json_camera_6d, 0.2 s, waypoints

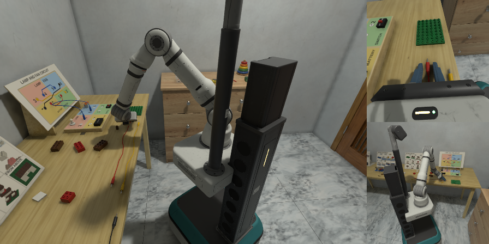R -321 -10 1100, -9 18 98, 99 -5 10, 26. Base. Camera 567, 0 -86 -51
{"arm": {"position": [-0.321, -0.010, 1.100], "rotation": [-0.070, -0.982, 0.176, 0.993, -0.053, 0.104], "gripper": 0.026}, "base": [0.000, 0.000, 0.000]}

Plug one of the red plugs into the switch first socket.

{"arm": {"position": [-0.321, -0.008, 1.101], "rotation": [-0.060, -0.982, 0.180, 0.995, -0.044, 0.095], "gripper": 0.000}, "base": [-0.001, 0.000, 0.000]}
